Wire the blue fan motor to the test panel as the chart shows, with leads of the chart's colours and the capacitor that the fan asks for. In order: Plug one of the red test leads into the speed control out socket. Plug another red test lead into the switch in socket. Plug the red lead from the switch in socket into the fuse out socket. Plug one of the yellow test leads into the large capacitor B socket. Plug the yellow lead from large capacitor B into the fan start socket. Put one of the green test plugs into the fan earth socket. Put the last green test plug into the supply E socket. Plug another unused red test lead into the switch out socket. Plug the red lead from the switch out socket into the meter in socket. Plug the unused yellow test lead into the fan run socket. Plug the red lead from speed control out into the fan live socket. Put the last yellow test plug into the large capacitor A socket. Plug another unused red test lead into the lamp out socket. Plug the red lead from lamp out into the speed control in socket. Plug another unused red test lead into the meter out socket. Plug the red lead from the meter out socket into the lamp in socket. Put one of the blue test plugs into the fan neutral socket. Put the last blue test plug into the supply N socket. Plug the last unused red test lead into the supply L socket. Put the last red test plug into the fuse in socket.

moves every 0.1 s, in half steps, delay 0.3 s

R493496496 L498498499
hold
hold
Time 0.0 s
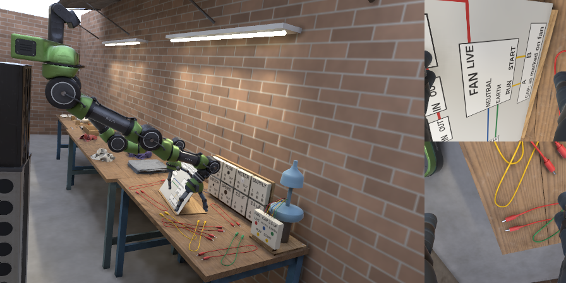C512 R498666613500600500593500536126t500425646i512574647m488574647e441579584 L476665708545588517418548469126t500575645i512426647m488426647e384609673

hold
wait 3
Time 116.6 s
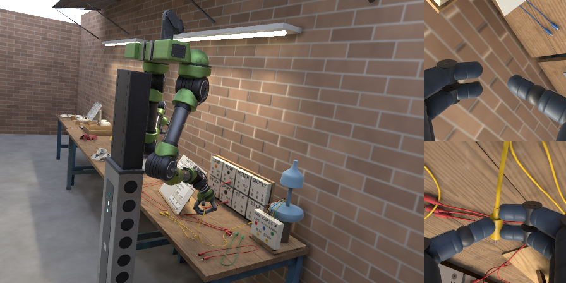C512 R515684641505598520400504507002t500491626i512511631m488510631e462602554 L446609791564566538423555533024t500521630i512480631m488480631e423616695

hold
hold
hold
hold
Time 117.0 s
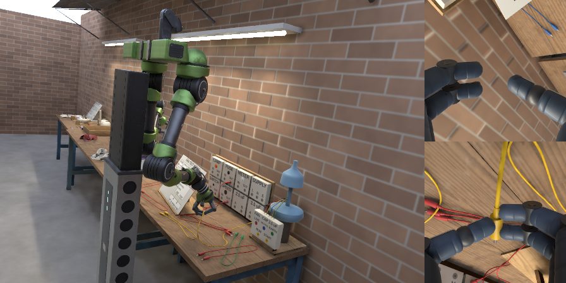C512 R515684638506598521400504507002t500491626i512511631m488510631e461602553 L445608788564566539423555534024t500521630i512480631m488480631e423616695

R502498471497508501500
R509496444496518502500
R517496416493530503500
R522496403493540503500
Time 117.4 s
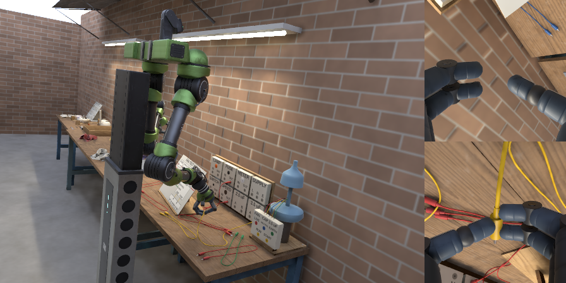C512 R515684639506598521400504507002t500491626i512511631m488510631e461602553 L445608789564566539423555533024t500521630i512480631m488480631e423616695

R527498404493546503500
R528500409494548501500
R533502419497550501500t500514490i500486491m500486491
R539504425498550499500
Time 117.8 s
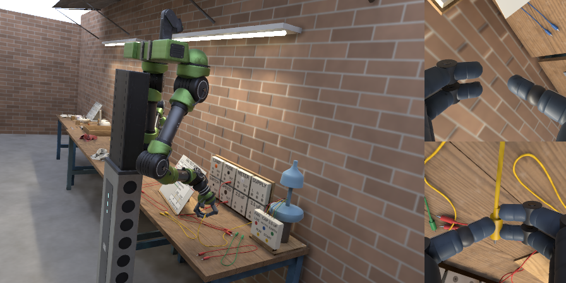C512 R518683626507598517403503524002t500491626i512511631m488510631e448599555 L445608789564566539423555534024t500521630i512480631m488480631e423616695

R549508432498550499500t500513492i500487492m500487492
R564512438499550497500
R592522451500548496500t500514490i500486491m500486491
R616530464501542494500t500516488i500484490m500484489
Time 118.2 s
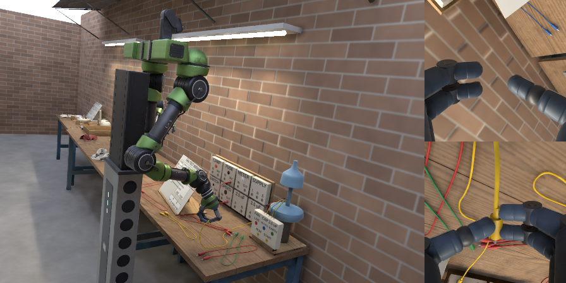C512 R523684613510599513413503550002t500491626i512511630m488510631e437599568 L445608789564566539423555534024t500521630i512480631m488480631e423616695

R637540484501532494500t500518486i500482489m500482488
R648546500503522495500t500519485i500482488
R653552515502514497500
R652552524500508500500
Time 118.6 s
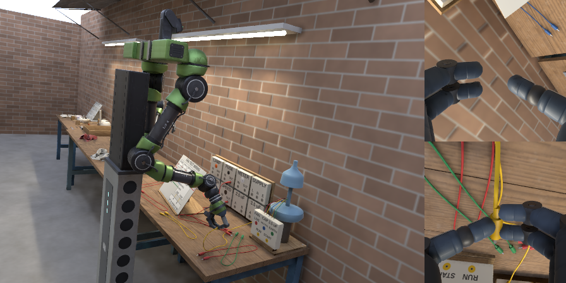C512 R538687605516598511429504571002t500491626i512511630m488510631e443607585 L445608789564566539423555533024t500521630i512480631m488480631e423616695

R647552528498504503500
R640546528499502506500
R621534525500502504500
R595518521
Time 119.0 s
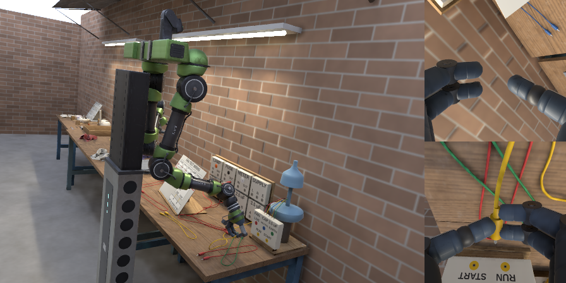C512 R564696607518598510435504576002t500492626i512511630m488511631e467615594 L445608789564566539423555534024t500521630i512480631m488480631e423616695

R555506513
R525500506500500500500
Rt500516488i500484490m500484489
Rt500513492i500487493m500487492
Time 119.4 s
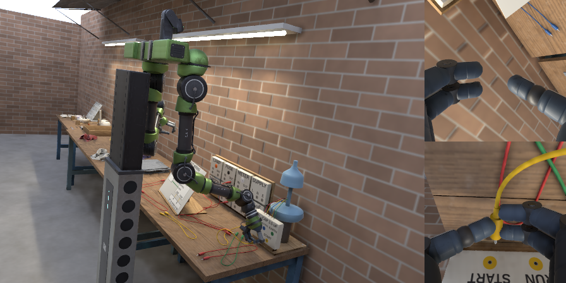C512 R583702612515598510436502577002t500492626i512511630m488511631e486616600 L446608789564566539423555534024t500521630i512480631m488480631e423616695

hold
Ri500487492
R505500503
R514500508499500502500
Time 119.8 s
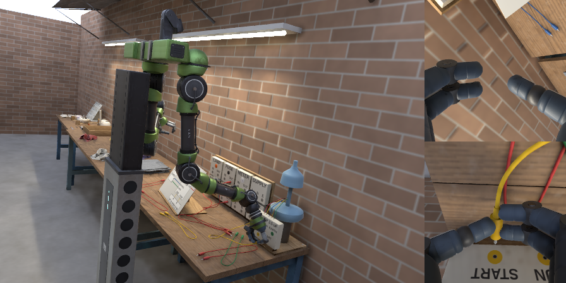C512 R585702612515598509436502577002t500491626i512511631m488510631e488616600 L445608789564566539423555534024t500521630i512480631m488480631e423616695

R522498514498502503500
R527498517497502505500
R524498515
R520498513
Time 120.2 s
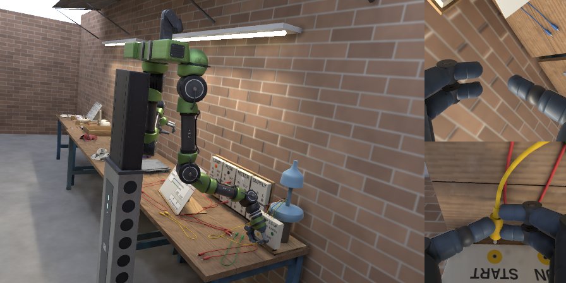C512 R586702613514599509436502577002t500491626i512511631m488510631e490615601 L445608789564566539423555534024t500521630i512480631m488480631e423616695

R514500508
R512498507
R510500506
R512498507
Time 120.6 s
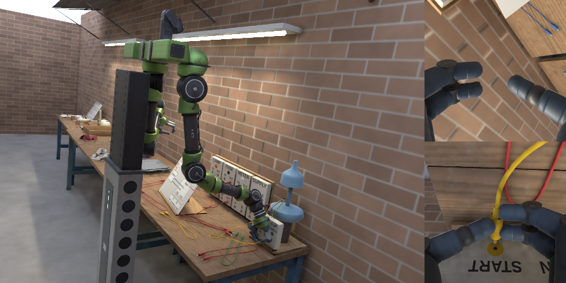C512 R590702616512599508437502577002t500491626i512511631m488510631e495615602 L446608789564566539423555534024t500521630i512480631m488480631e423616695

R514498508
R519498512
R522498514t500515489i500485490m500485490
R527500514t500517487i500483489m500483489
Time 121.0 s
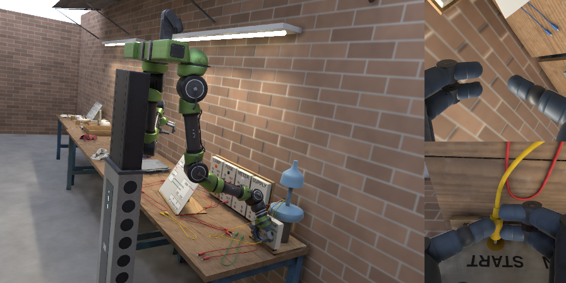C512 R592702617512599508437502577002t500491626i512511631m488511631e498614603 L445608789564566539423555534024t500521630i512480631m488480631e423616695

R527498514t500519486i500481488m500481488
Rt500518486
Rm500481488
hold
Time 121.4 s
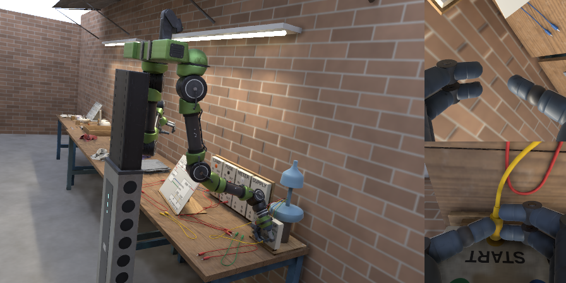C512 R594702618512599508437502577002t500492626i512511631m488511631e501613604 L445608789564566539423555534024t500521630i512480631m488480631e423616695

hold
R509498505i500482488m500482488
R500500500t500512492i500488492m500488492
R498500499t500498499i500499497m500500497
Rt500488503i500508500m500508500
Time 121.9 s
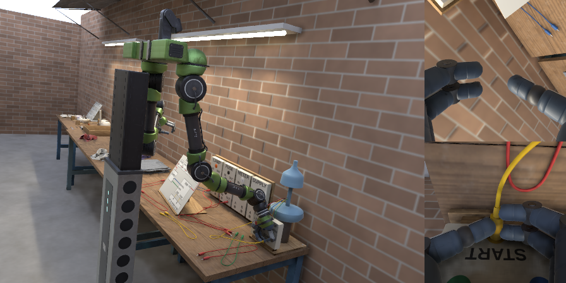C512 R594702618512599507437502577002t500492626i512511630m488511631e501613604 L445608789564566539424555534024t500521630i512480631m488480631e423616695

Rt500487504i500509501m500510501
Rt500487504i500509501m500509501
R493494493t500495502i500504501m500504501
R486490489t500499500i500501500m500501500
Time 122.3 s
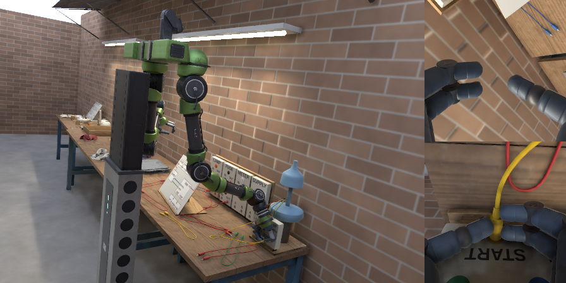C512 R594702618513599508437502577012t500485627i512515630m488514630e500614604 L445608789564566539423555533024t500521630i512480631m488480631e423616695

R479484485
R476480485t500501500i500499500
R480484487t500501500
hold
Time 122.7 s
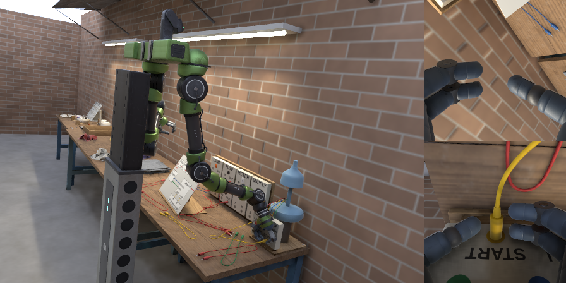C512 R594701618512599508437502577026t500478630i512521631m488520631e498614603 L445608789564566539423555533024t500521630i512480631m488480631e423616695

R495496497
hold
hold
hold
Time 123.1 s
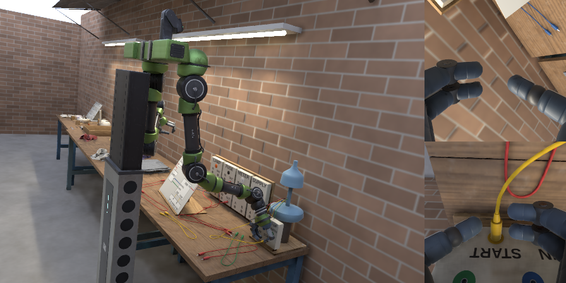C512 R591699616513599508437502577024t500479629i512520631m488520631e495615602 L445608789564566539423555533024t500521630i512480631m488480631e423616695

R493482496501500494500
R484464495505500489500
R463444507506492483500
R440438529506484483500
R420450565506468487500
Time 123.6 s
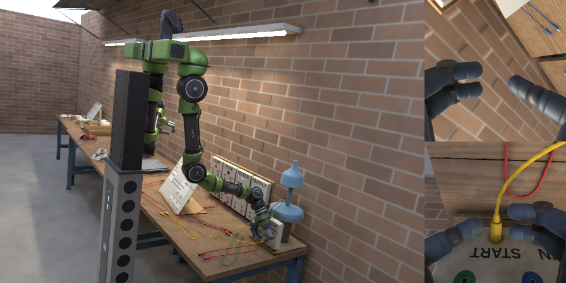C512 R590698616514599508437503577024t500479629i512520631m488520631e492615601 L446608789564566539423555534024t500521630i512480631m488480631e423616695

R411476598506458494500
R414514616502448504500
R425544618497448512500
R454556596495458516500
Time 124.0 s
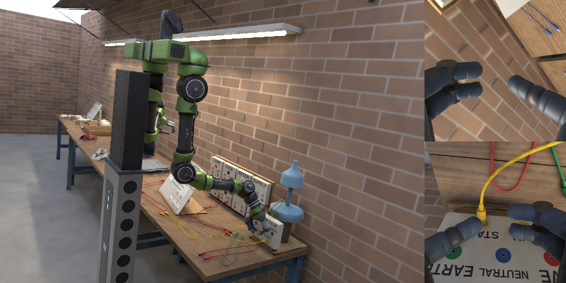C512 R581689622521597513429506570024t500479629i512520631m488520631e477616596 L445608789564566539423555534024t500521630i512480631m488480631e423616695

R483554569495472516500
R500536538
hold
hold
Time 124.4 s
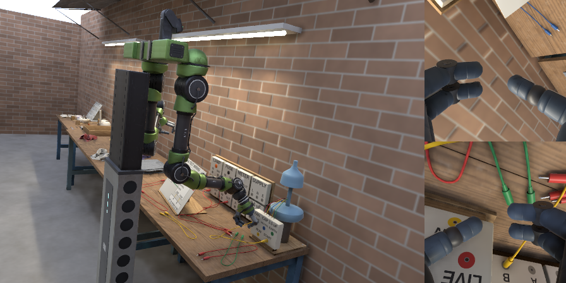C512 R570695640512598516413502549024t500479629i512520631m488520631e479616597 L445608789564566539423555533024t500521630i512480631m488480631e423616695

R498500499
hold
hold
R501514498500490500500t500502499i500498499m500498499
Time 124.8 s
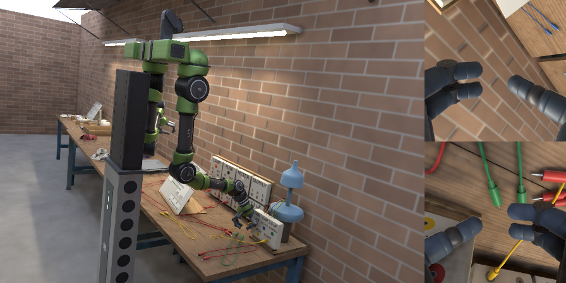C512 R570699643508598515411500546024t500479629i512520631m488520631e481616598 L445608789564566539423555534024t500521630i512480631m488480631e423616695

R500530496500480500500t500508496i500494497m500494497
R499542494500472500500t500503499i500498499m500498499
R499544494500472500500t500508496i500494498m500494498
R500540496501480498500t500500501i500500501m500500501
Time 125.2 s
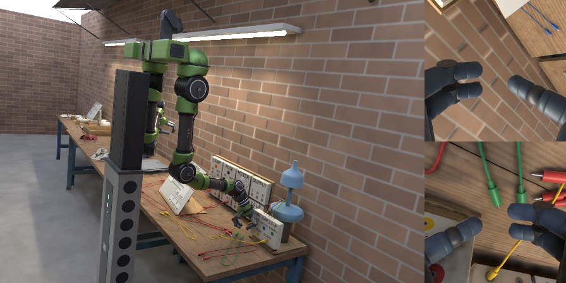C512 R570700644507598516410500543022t500480629i512519630m488519630e482616599 L445608789564566539423555533024t500521630i512480631m488480631e423616695

R499534497t500505498i500495499m500495499
R499530497t500496503i500502502m500502502
R498528499500498500500
R498526499
